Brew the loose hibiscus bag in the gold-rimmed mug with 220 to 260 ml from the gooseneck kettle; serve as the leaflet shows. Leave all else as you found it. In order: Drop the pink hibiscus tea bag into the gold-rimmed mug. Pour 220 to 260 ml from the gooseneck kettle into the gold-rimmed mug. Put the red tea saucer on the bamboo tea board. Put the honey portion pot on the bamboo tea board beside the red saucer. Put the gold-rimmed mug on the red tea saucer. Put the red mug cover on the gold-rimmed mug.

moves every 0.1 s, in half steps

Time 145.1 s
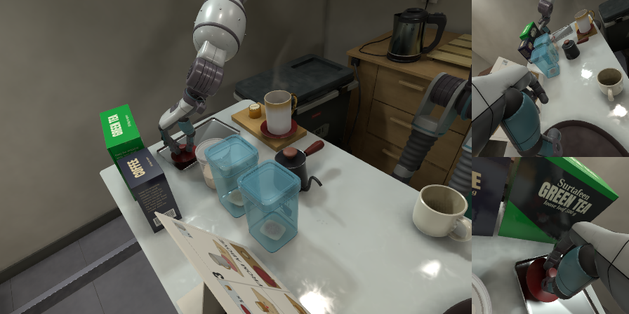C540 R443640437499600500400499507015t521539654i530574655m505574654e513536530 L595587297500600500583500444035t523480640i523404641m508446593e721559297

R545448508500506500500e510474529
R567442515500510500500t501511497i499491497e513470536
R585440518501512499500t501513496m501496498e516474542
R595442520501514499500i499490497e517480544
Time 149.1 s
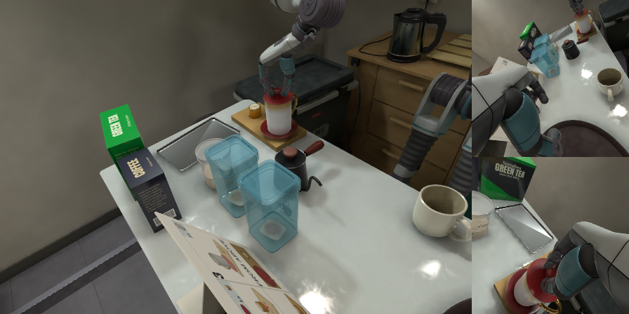C540 R521610454500600500410500543017t522537654i530575655m506575654e522526550 L595587297500600500583500444035t523480640i523404641m508446593e721559297

Rt500499500i500501500m500502500
R500500500i500501500
Rt500495500i500505500m500505500
Rt500493500i500511499m500508500
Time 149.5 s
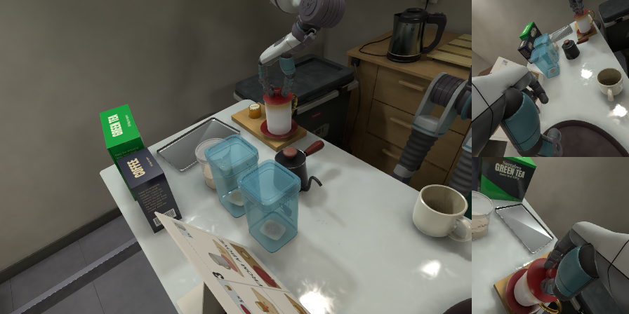C540 R521610454500600500410500543023t522535654i530578655m506579654e522526550 L595587297500600500583500444035t523480640i523404641m508446593e721559297

Rt500491499i500512499m500511500
hold
Ri500503500
Rt500499500
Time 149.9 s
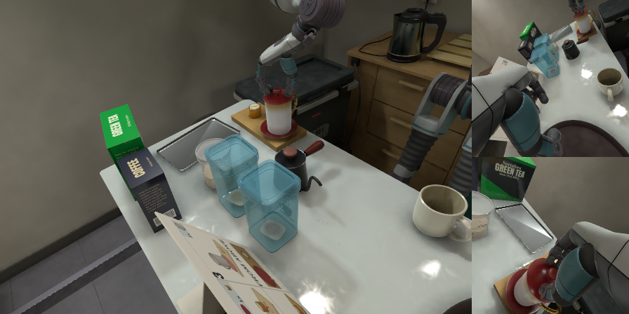C540 R521610454500600500410500543040t521527653i530588654m506588654e522526550 L595587297500600500583500444035t523480640i523404641m508446593e721559297

hold
hold
R499488501
R493474507
